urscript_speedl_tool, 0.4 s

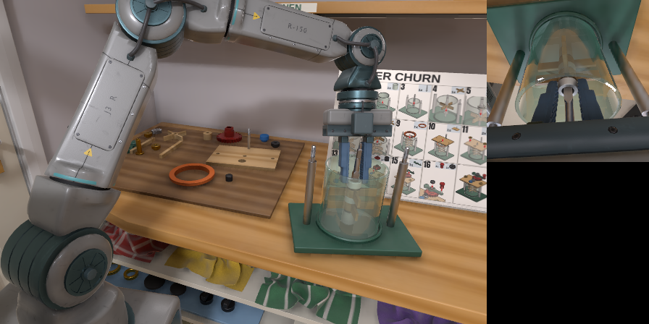R 203 273 532, -1 94 -33, 100 -1 -5, 24. Base. Camera 390, 0 42 91, 100 0 0

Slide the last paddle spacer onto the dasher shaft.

speedl(in_tool([0.001, 0.001, 0.003, 0.00, 0.00, 0.00]), a=5)
rq_move(255)
set_base([0.000, 0.000, 0.000])
